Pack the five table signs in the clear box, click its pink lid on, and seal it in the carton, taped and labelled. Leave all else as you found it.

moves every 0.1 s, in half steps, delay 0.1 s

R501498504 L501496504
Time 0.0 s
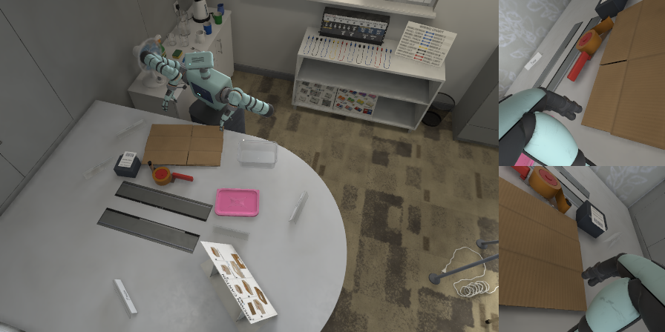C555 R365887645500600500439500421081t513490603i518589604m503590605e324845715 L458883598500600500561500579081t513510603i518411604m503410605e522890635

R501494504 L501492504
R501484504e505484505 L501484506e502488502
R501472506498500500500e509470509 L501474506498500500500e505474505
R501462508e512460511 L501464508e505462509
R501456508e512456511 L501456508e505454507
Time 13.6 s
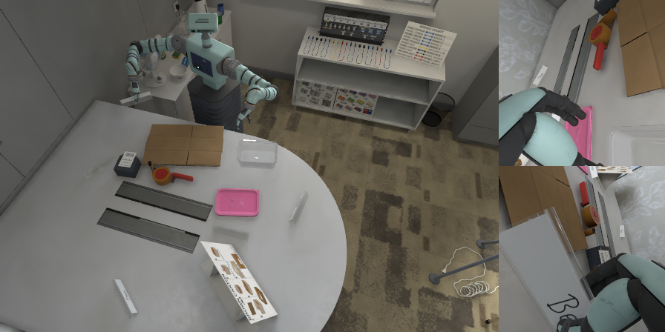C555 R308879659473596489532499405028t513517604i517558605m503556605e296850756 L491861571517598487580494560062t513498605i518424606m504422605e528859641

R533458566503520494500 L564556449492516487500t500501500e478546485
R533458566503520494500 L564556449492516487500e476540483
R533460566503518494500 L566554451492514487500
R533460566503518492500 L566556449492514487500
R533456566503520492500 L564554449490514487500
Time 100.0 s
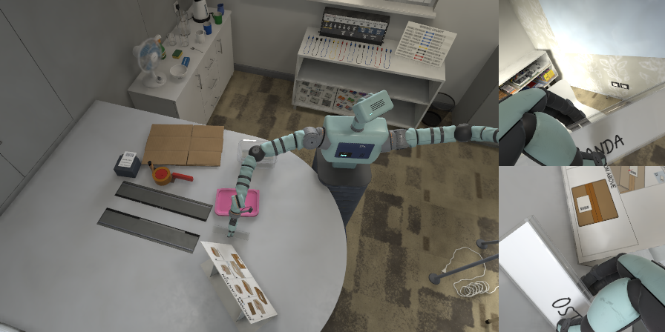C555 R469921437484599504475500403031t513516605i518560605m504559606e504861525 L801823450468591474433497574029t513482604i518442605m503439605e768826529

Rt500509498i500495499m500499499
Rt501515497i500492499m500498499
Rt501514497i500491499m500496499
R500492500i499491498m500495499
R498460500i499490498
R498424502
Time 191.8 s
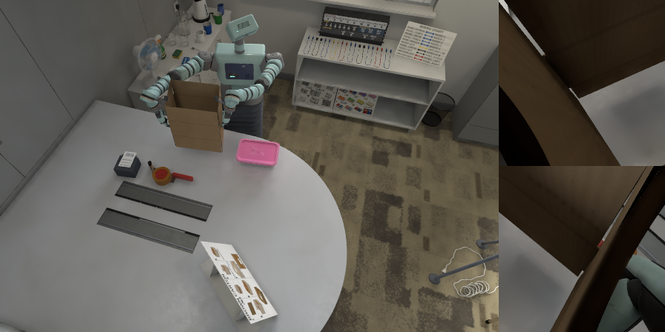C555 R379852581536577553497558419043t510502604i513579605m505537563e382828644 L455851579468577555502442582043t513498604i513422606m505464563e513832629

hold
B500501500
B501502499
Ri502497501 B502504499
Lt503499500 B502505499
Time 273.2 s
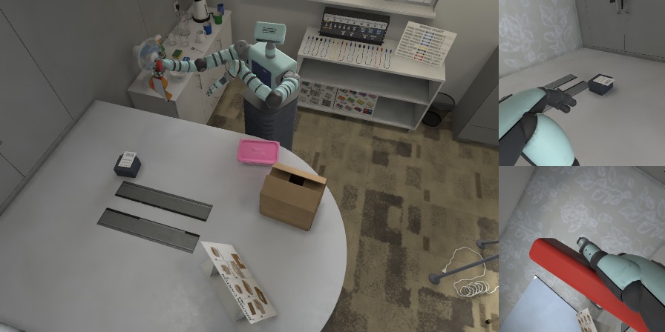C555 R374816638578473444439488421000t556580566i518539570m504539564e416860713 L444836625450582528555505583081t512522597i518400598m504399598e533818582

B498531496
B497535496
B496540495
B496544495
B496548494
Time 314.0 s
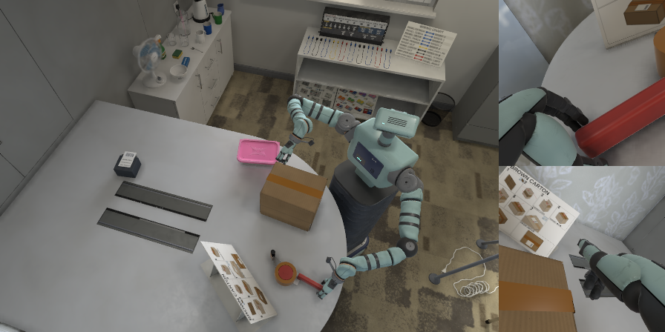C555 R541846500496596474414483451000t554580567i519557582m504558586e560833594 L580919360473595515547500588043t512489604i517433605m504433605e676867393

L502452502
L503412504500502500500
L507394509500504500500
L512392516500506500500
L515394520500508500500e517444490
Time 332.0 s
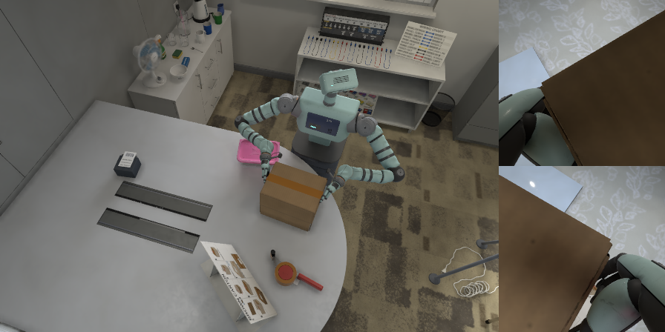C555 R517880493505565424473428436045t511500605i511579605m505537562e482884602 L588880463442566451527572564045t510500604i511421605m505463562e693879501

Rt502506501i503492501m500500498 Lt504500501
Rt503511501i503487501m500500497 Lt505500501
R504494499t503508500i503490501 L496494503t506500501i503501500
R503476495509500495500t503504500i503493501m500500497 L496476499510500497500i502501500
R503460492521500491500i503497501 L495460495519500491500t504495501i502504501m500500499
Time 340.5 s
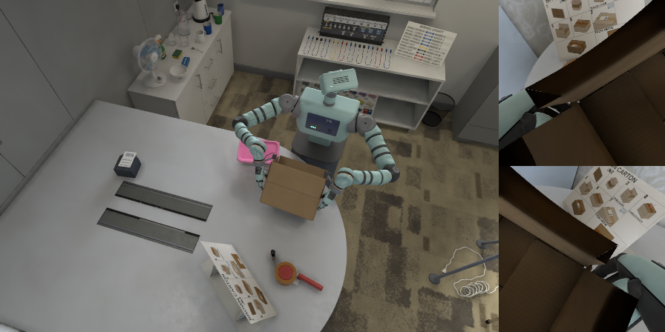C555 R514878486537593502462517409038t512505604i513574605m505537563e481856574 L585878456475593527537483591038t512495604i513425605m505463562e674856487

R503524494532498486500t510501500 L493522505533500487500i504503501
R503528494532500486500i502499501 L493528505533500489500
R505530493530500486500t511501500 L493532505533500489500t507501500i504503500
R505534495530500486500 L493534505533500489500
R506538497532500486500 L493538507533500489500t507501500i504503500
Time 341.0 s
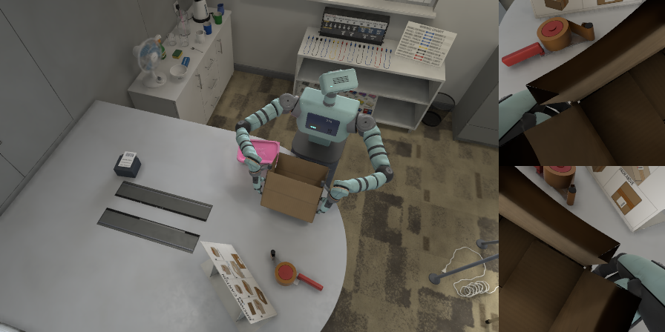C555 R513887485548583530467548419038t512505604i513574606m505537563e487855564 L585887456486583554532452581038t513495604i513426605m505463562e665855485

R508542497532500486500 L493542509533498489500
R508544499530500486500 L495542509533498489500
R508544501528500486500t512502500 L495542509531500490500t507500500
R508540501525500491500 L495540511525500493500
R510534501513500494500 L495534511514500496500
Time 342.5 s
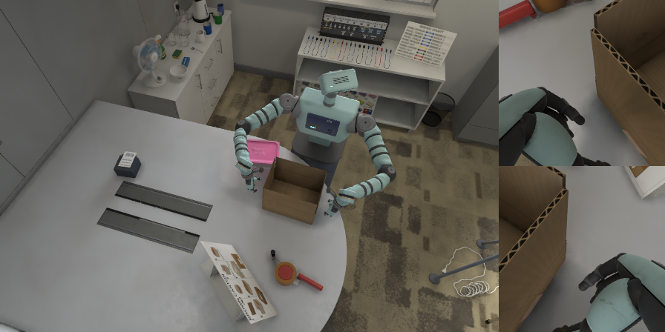C555 R504889494546579541470557424035t513507605i513572606m505537562e486854566 L597889458494579561529443577035t513493604i513428605m505463563e670854486

R505428525472494518500 L513428522469506506500
R507430523472494518500 L513430522469506506500
R509430523472494518500 L509430523468506504500
R519434522474496520500e490484528 L502436528468506502500
R532444516477496521500 L486442534468504500500
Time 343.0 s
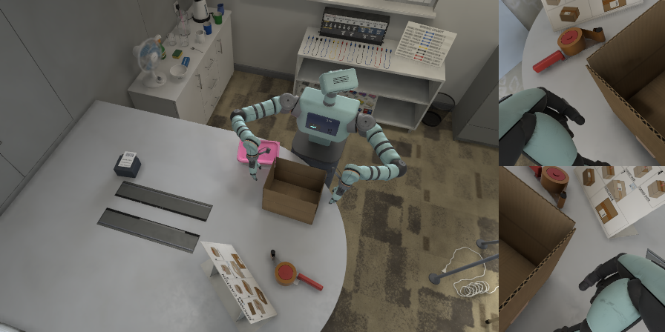C555 R507869500526595516466524409035t513506605i513572606m505537562e478845580 L600869464492595530537475590035t513493604i513428605m505463563e682844489

R553454507481498523500 L465454543469502496500
R575464500483498524500 L444464550471500492500
R592474494486500528500 L427474556470500490500
R587482490489502524500 L429482554474500489500e414464490
R552490495494500513500 L462490531487500494500
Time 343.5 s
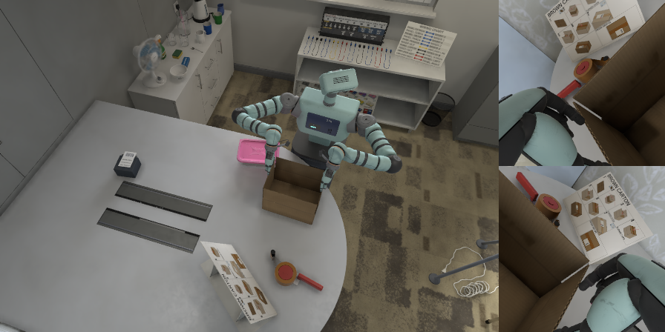C555 R526861499502600500463501407035t513506605i513572606m505537562e483837571 L584861476500600501536499593035t513493604i512428605m505463563e666833486

L489494512
hold
hold
hold
R500496502 L502498502
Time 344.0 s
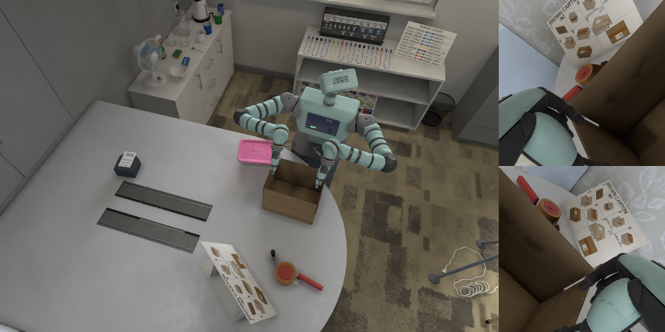C555 R528860498500600500464500407035t513506605i513572606m505537562e483836570 L583860477500600500536500593035t513493604i512428605m505463563e664832486

R502496500 L502498500
R502498500 L502498500
hold
L502498502
hold
L503498504
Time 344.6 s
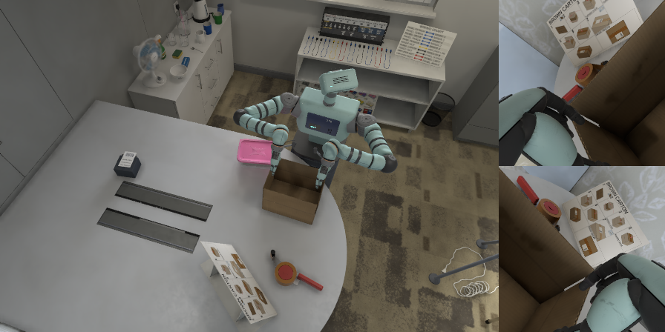C555 R528861498500600500464500407035t513506605i513572606m505537562e484836570 L583861477500600500536500593035t513493604i512428605m505463563e664832486

R502524502 L503526504500498500500
R502562498500498500500 L504562501
R494568501 L514566498498498500500
R481552507e492544515 L525552495
R469530512503500508500e489526520 L535530489497498494500
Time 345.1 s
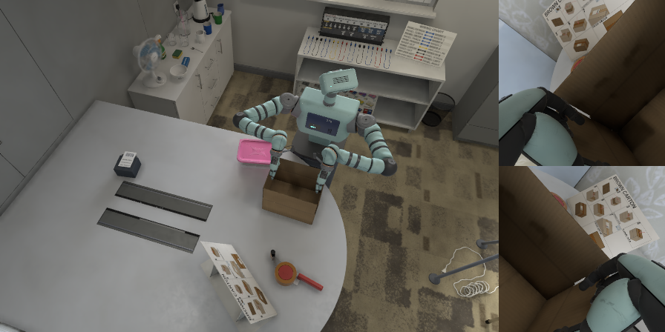C555 R526874498500600500465500406035t513506605i513572606m505537562e482845572 L586874476500600500535500594035t513493604i512428605m505463563e668840485

R460512520506500515500e491504519 L543512488494498487500
R457510522509500521500e492500515 L549512487493500479500
R454510520510500527500 L550510483490500473500
R454518518512500531500 L550520483490500469500
R454524516513500533500t499498500i499501500 L548526481487500467500t497501500i499499500
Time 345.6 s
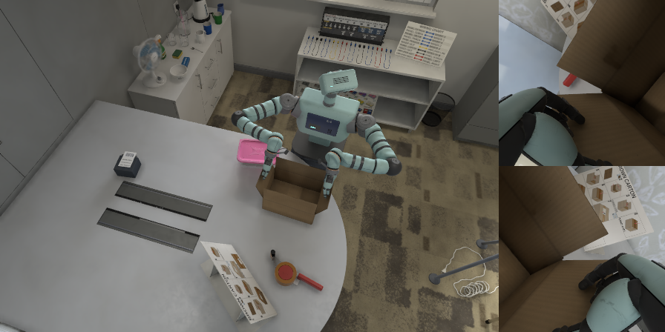C555 R513878503479597508466500406035t514506605i514572606m505537562e480845576 L599878471520598492535501594035t515493604i513428605m505463563e672839486

R460524516510500527500t498492499i498508499 L541524486490500471500t497508500i499492500
R470514514507502519500t498487499i498514499 L531514492493500481500t496514499i500486499
R484486512500502500500t498486499i498514499 L518486500500500500500t495514499i500490500
R499454510493500481500t499490499i499509498 L507454507507500519500t495511498i500496500
R507434509488500471500t498495499i500501500 L500436514510500531500t496506498i500501500e536488511
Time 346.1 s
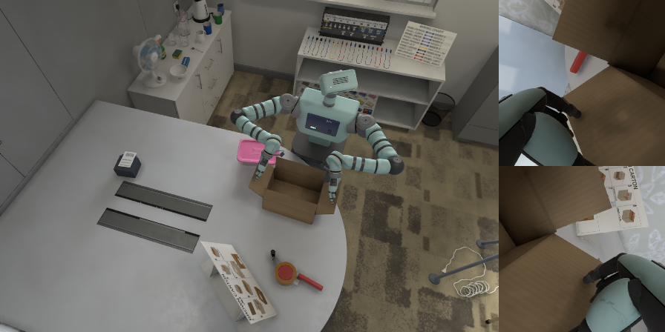C555 R506879506470595511465500406057t513493604i512587605m505537562e479845578 L606879469530595489535500594055t513507604i513415605m505463563e674838487

R510430511487500467500t499504501i500498501 L494430519513500533500t499498501i500503501e534492510
R504436516489500467500t500515503i500490503m500500498 L483436526512498531500t501490502i500506501m500500498
R497448521490500471500t501523503i501482503m500500497 L472448534510498529500t502495501i500501500m500500499
R488458528491498475500t501499499i500503499m500499500 L460458544507498525500i500499499
R483468537491498479500t500495499i500507498m500500502e490502558 L447468556507496521500m500500501
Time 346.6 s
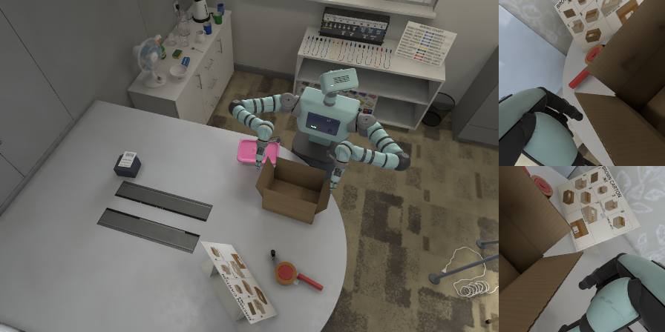C555 R507862510500600500466500406036t513506606i513572608m505537560e475838593 L599862478499600499533501594050t512504604i513419606m505463562e680832489

R476478544494498483500t500500499i500502500m500500499e491500568 L436478567506496517500
R470484548496498484500t500495499i500505498m500500501 L431486574506496515500i500499500
R471488552496498486500m500500501 L430488578504494514500
R471490552496498486500 L428490580504494514500
R471492552496498486500 L428490580504496514500e410474504
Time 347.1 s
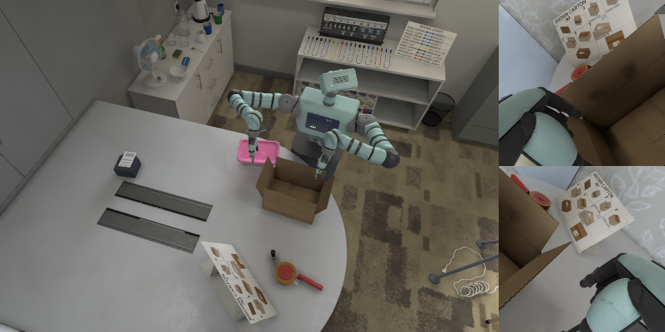C555 R500859522513599496468500405048t513497605i513579607m505536562e474836610 L581859495486599503529501596052t513504604i513417605m505463563e665825488

R471492550496498486500 L430490578504496514500e411478510
R483492535497498490500 L453494553503496510500
R496494515 L487498520
L504496501
hold
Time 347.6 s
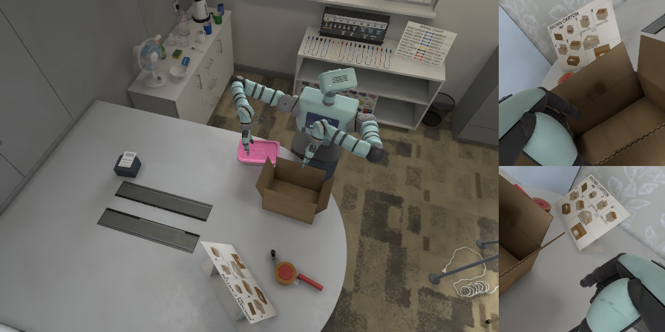C555 R495858531522597493469500405050t513496604i513579607m505536562e479827627 L567858509479598505525501597052t513504604i513417605m505463563e647818490

hold
hold
B498499501
B490493506
B478484514
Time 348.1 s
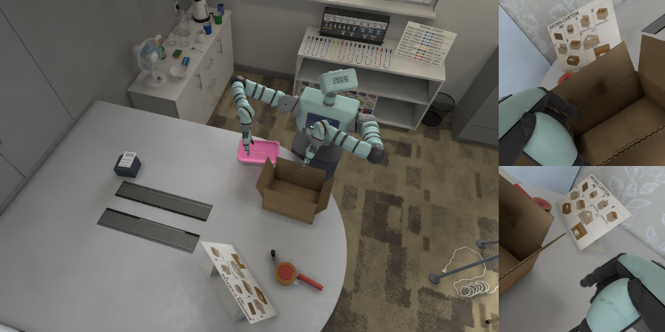C555 R495858530522597494470501405050t513496604i513579607m505536562e478827629 L568858509478597506525500597052t513504604i513417605m505463563e647818493

B468477521
B463473524
B463473523
L495498507500500500500 B469478519
B481486513
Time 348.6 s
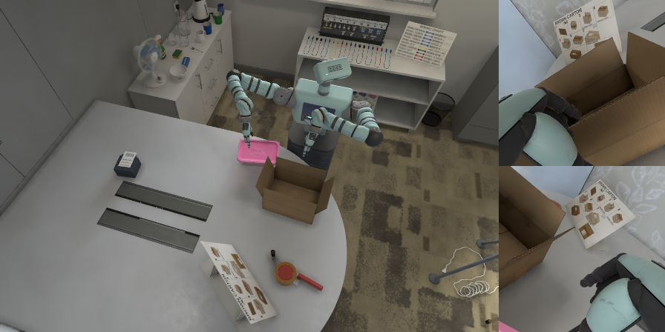C555 R494857548522597494478499403050t513496604i513579607m505536562e470827641 L568857534478598502517501599052t513504604i513417605m505463563e649818518

B492493505
B493490503
B488479505
B480467508
B474459511
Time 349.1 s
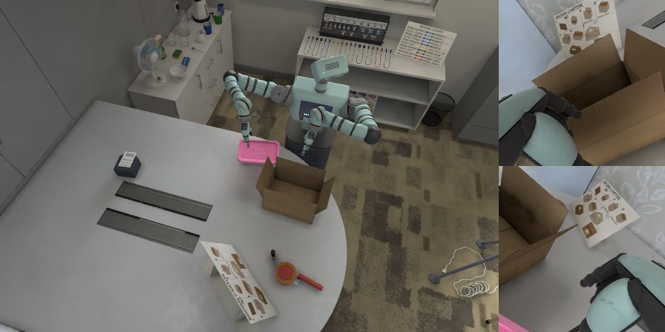C555 R493858546521598497480501402050t513496604i513579607m505536562e465828644 L567859532477597505515499599052t513504604i513417605m505463563e647819525

B470453512
B470452512
B472455511
B476462510
B483472508
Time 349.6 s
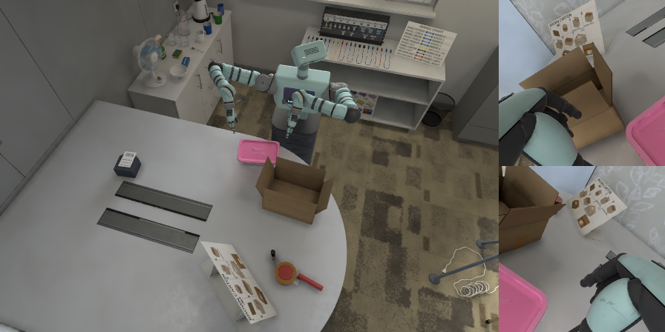C555 R471858573523597496484499401050t513496604i513579607m505536562e441828662 L546857563478598501510501599052t513504604i513417605m505463563e629819554

L519502477 B491484504
hold
hold
hold
hold
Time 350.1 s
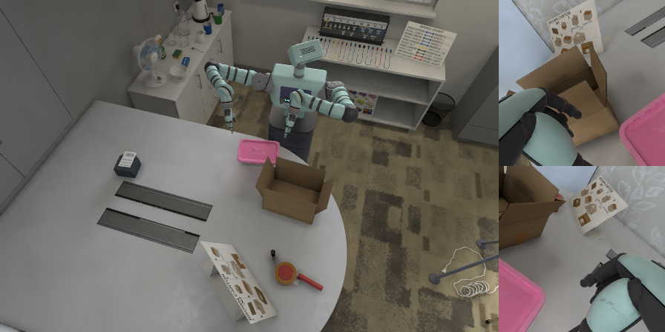C555 R471858571522597497485500401050t513496604i513579607m505536562e438828665 L546858562477597502509500600052t513504604i513417605m505463563e627819557

R493498507500500500500
hold
hold
hold
hold
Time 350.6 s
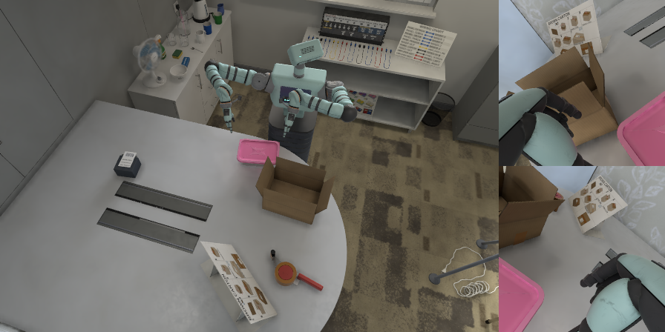C555 R469858572523597497485500401050t513496604i513579607m505536562e438828665 L544858563478598502509500600052t513504604i513417605m505463563e626819557

hold
R506530501 L505530503
R504564501 L503564504
R504574501 L502576502e496560482
R504574499 L504576499
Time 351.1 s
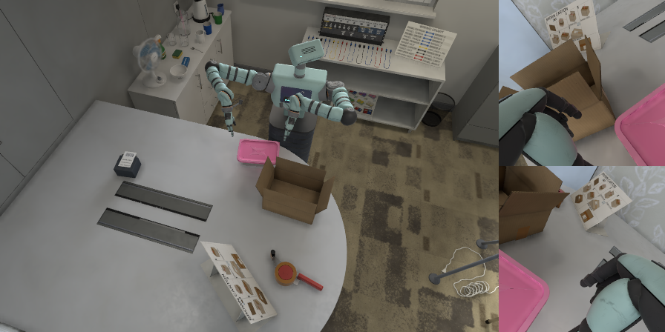C555 R471870572522597497485500401050t513495604i513579607m505536562e438830665 L545870563478598502510500600052t513504604i513417605m505463563e625827555

R508574499 L506576501
R510568501 L508570501
R506540501 L508540503
R505510503 L505510503
hold
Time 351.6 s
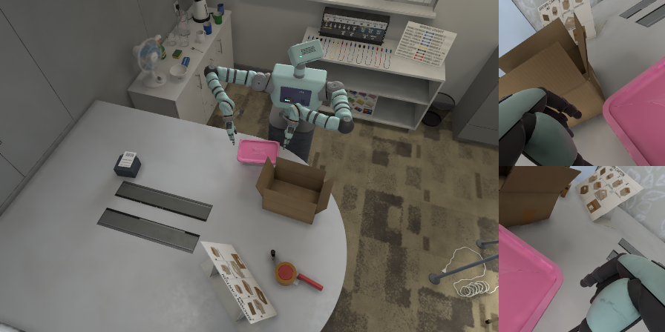C555 R471884571522597497485500401050t513495604i513579607m505536562e436835664 L546884563478597502509500600052t513504604i513417605m505463563e625837553

hold
hold
hold
L504498499
R504496499
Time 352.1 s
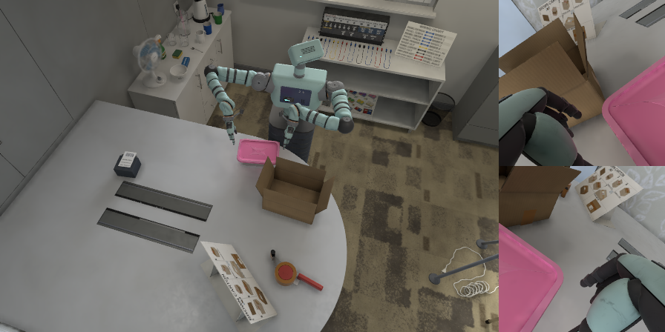C555 R471884571522597497485500401050t513495604i513579607m505536562e436835664 L546884563478598502509500600052t513504604i513417605m505463563e625837553

R504496499 L504496499
L504496501
hold
hold
R502530486498498500500 L500532486500498500500
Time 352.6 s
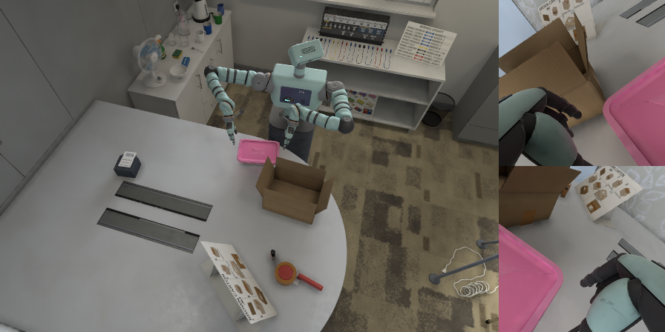C555 R471884571522597497485500401050t513495604i513579607m505536562e436835664 L546884562478597502509500600052t513504604i513417605m505463563e625837553

R500564470498496500500 L496564472e507570495
R502570469 L495570475
R504564481 L496566484500498502500
R507558495 L499558496
R510550503 L501550504
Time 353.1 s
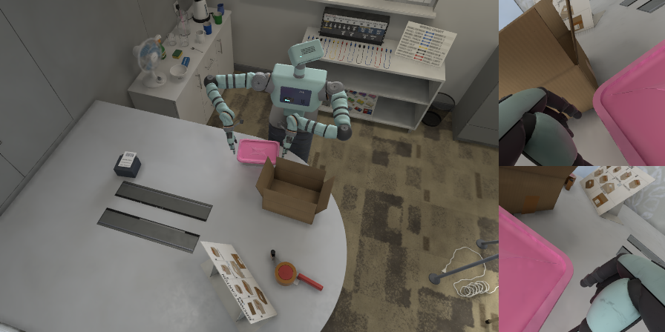C555 R472902565523597497487500401050t513495604i513579607m505536562e435851657 L544902557478597502508500600052t513504604i513417605m505463563e626853553

R511534505 L497534506
R514520502 L493522505
R516510500 L488510504
R518502498 L486500502
R520498497t500502501i500505499 L486498502
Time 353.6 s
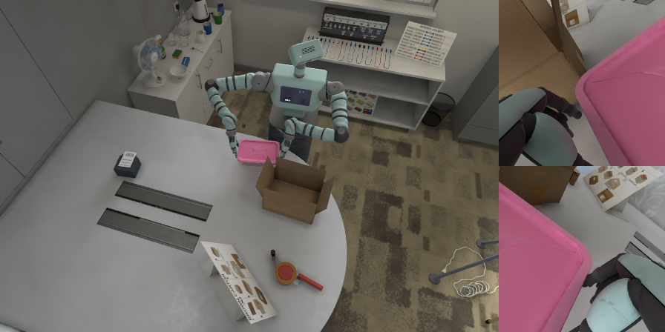C555 R474908565522597497487500401050t512495604i513579607m505536562e435856656 L542908558477597502508500600052t513504604i513417605m505463563e623858553

R520492499t501506501i500501500m500500499 L486494504
R516474502t503510502i501496501m500500497 L492476503t504500501
R514454500t505512502i503492502 L496454503t507500501
R512438500500498500500i503492502m500500497 L497438505t509500501i504500501
R510426503t506507501i503494501m500500497 L497426505t511499501i505501501
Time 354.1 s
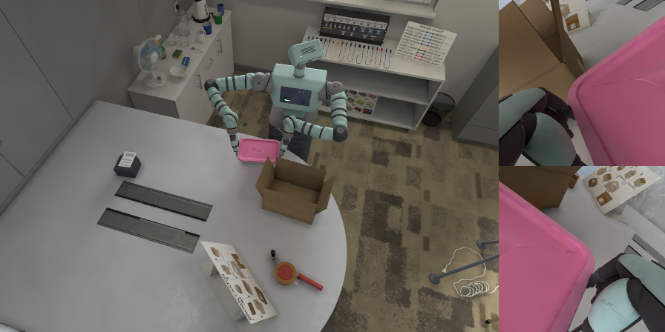C555 R476901564522598497487500401041t507504605i510578606m505537559e435852654 L540901557477597502507500600052t506505604i509416605m505463563e621853553

R513414504 L497412505t512499501i506502501
R513404504t505503500m500500497 L497404505t513499501i506502501
R512396502t505501501i503498501 L497398505t515499501i507502501
R514394500t505499500i503500500m500500497 L498394500t516499501e499434506
R518396498500498500500t505498500i503502500 L499396496500502500500t516498501
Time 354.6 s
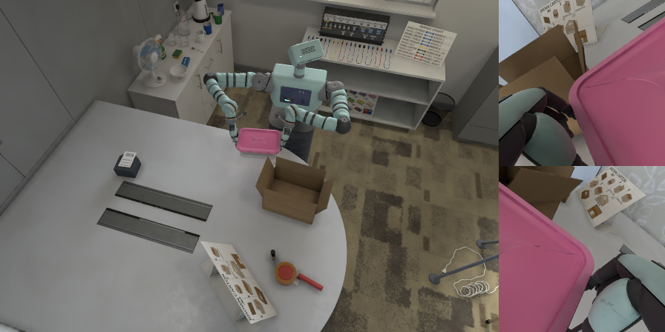C555 R476878564522598497486500401039t507505605i510576607m505537556e435842655 L540878557477597502508500600052t508505604i511417605m505463563e622837553

R522396495500500500500m500501499 L501398492t516498501i506501501
R523396491498500500500 L504398485500504498500t516498501
R527398488498500500500t505496500i503502500m500500501 L506398481500506498500t517497501e510454513
R531400488500502500500t506495500i503503499m500500502 L507398479500504500500e508460513
R531406488500502500500t506494500i503504499m500500503 L509406479500504500500t517497500e506468511
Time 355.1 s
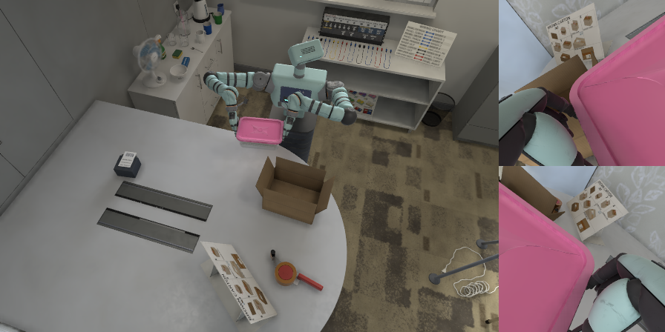C555 R478849561522598496482500402040t507504605i509578606m505537555e437833645 L542849552477597502512500599053t510506604i513417605m505463563e627820557

R525438495t506494500i503504499m500500503 L504440487t517496500i505501501e499480506
Rt506494500i503505499m500500503 L498478500t517496500i505501501
R515492504t506496500i503503500 Lt517496500
Rt506499500i503500500 L493496507
Rt506501501i503498501m500500499 Lt517496501
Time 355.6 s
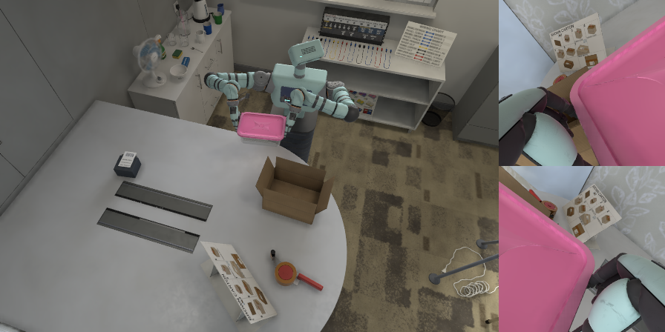C555 R479842560522598496481500402042t506503605i509579606m505537559e438831642 L543842550477597502513501599052t512505604i513416605m505463563e628818557

Rm500500497
Rt507497500i503500500
Rt507497500m500500499 Lt517496500
Rt507499501i504496501m500500499 Lt516497500i504502501
Rt507499501i504498501 Lt505495501i501505501m500500499
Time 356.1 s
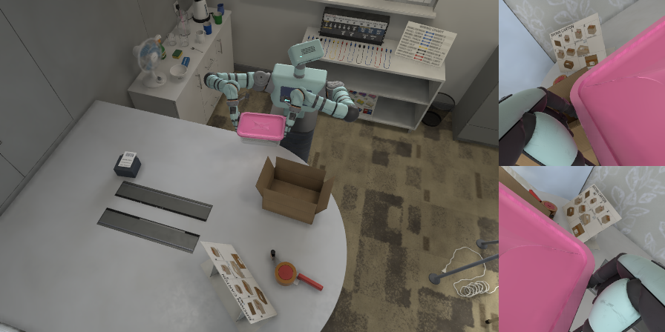C555 R479842560522598496481500402043t506503605i509579606m505537556e438831642 L544842550477597502513501599053t512506604i513416605m505463563e628818557

Ri503499500 Lt502491502i500509502m500500497
Rt506502501i503498501 Lt502491502
Rt506504501i503496501m500500499 L497496506502500500500t505493501i502506501m500500497
Rt506505501i503495501m500501498 Lt506494501i503506501m500500497
R518494496 L502496498t506494501i503506501
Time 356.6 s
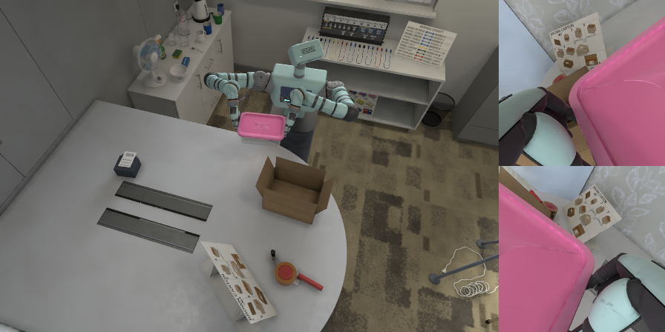C555 R480842560522598496481500402041t506503605i510576607m505537554e438831642 L543842550477597503513500599045t507500605i509421606m505463558e628818558

R535494473500500500500 L518496469500504500500t506496501i503504501m500500497
R552496449500502500500t506501500i503499500m500500499 L534496441500506500500t506499501i503502501
R560496435498504500500t506499500i503501500 L541498428500506500500t506501501i503500501
R562494435498504500500t506497500i503502500m500499501 L542498426500508500500t506502500i503500500m500500501
R560494439498504500500t506496500i503502500m500499502 L541496430498508500500i503500500m500500502
